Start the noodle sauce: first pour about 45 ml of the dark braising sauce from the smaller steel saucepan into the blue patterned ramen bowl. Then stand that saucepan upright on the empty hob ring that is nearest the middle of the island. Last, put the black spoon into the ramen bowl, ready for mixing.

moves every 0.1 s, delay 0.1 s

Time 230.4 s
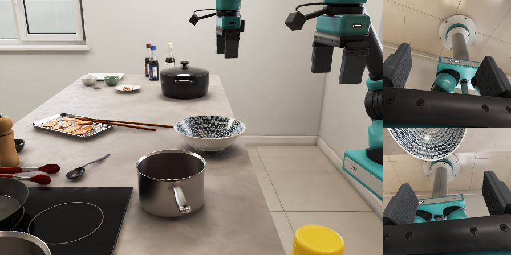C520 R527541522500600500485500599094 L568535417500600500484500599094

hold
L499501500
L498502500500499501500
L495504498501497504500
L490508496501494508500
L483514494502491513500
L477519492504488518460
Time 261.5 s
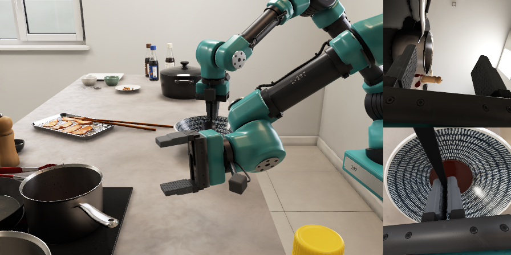C520 R517589518502600505596500471006 L486571394406504467493401509080

R500510499
R500515498
R500518498
R500518499
R501512500
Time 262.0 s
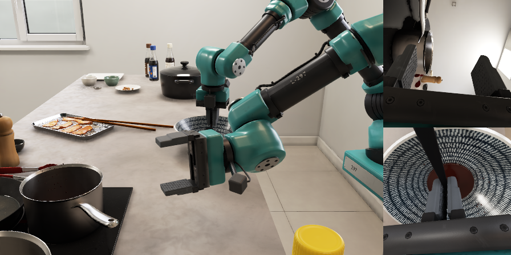C520 R517595518502600505596500471006 L486571394406504467493401509080

R501506500
hold
hold
hold
hold
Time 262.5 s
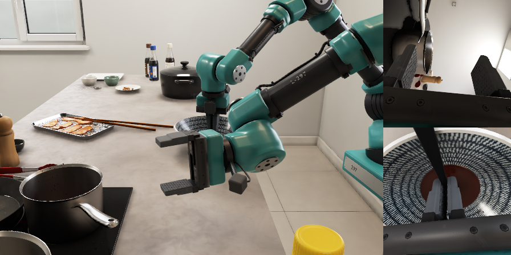C520 R517599518502600505596500471006 L486571394406504467493401509080

hold
R500500500500500500520
hold
hold
hold
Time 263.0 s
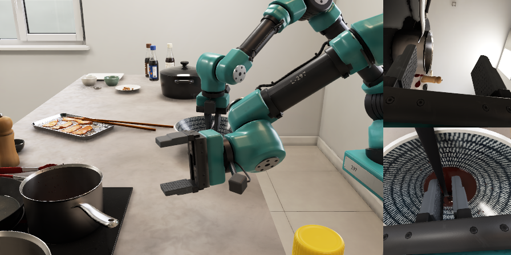C520 R517599518502600505596500471025 L486571394406504467493401509080

hold
hold
hold
R499498500
R500493499
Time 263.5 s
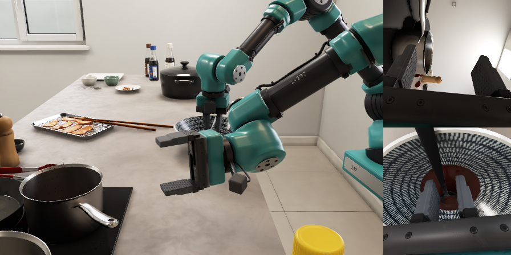C520 R517599518502600505596500471026 L486571394406504467493401509080

R500485499
R502477500
R505470501
R511464501500500500540
R518458503500500500540
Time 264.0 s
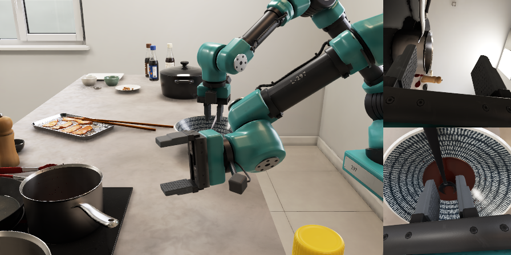C520 R518587518502600505596500471026 L486571394406504467493401509080

R523456504500500500540
R525456505500500500540
R524458504500500500534
R521464504
R515476502
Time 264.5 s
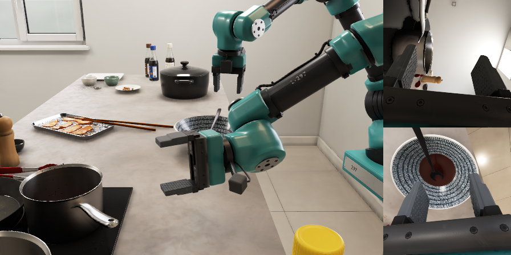C520 R531564520501600505596501471069 L486571394406504467493401509080

R508487502
R503494500
hold
R500500500
hold
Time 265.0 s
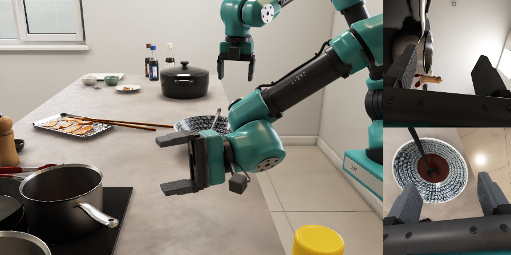C520 R534559520501600505596500471080 L486571394406504467493401509080

hold
hold
hold
hold
hold
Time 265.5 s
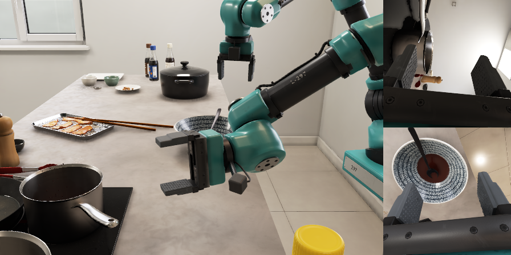C520 R534559520501600505596500471080 L486571394406504467493401509080

hold
hold
hold
hold
hold
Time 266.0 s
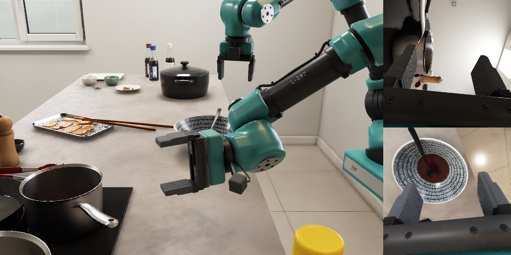C520 R534559520501600505596500471080 L486571394406504467493401509080

hold
hold
hold
hold
hold
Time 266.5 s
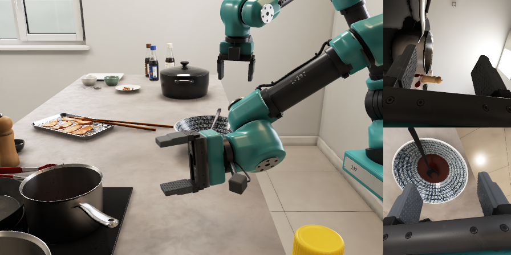C520 R534559520501600505596500471080 L486571394406504467493401509080

done
